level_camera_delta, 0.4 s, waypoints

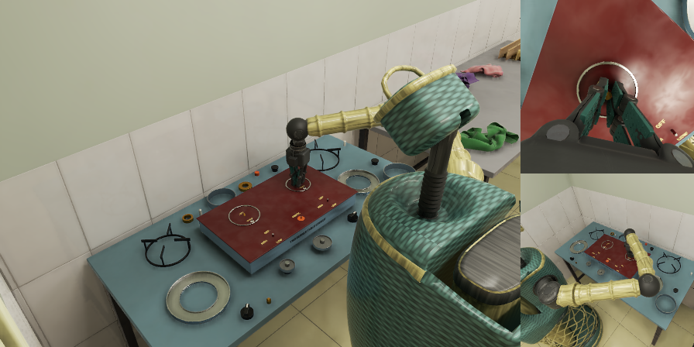R 98 981 1407, 0 100 0, 84 0 -55, 10. Base. Camera 1080, -3 56 83, 100 6 0

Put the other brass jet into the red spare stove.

R500496500500500500515 B500500500
